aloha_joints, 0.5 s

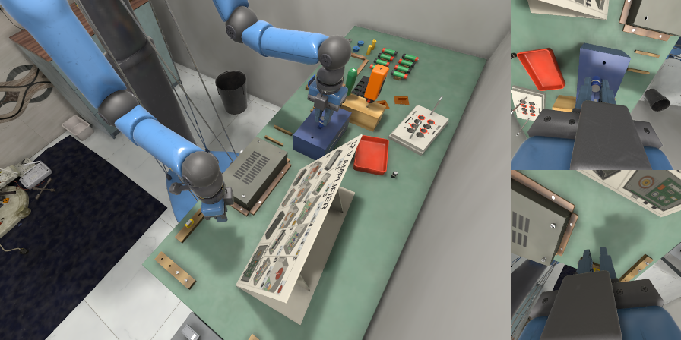R joints 5 7 91 0 -99 -45, 479 -249 111, -1 0 -100, 65 -76 0, 18. L joints -7 21 81 0 -103 -83, 559 159 163, -1 0 -100, -100 -1 1, 18. Torso joints 816. Base. Camera 782 -399 780, -39 39 -83, 80 59 -9
[-0.119, 0.373, 1.408, -0.003, -1.793, -1.446, 0.19, 0.081, 0.124, 1.594, -0.005, -1.723, -0.785, 0.19, 0.816, 0.000, 0.000, 0.000]

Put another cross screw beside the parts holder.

[-0.136, 0.426, 1.306, -0.001, -1.737, -1.429, 0.00, -0.135, 0.151, 1.523, 0.003, -1.681, -0.568, 0.19, 0.816, 0.000, 0.000, 0.000]
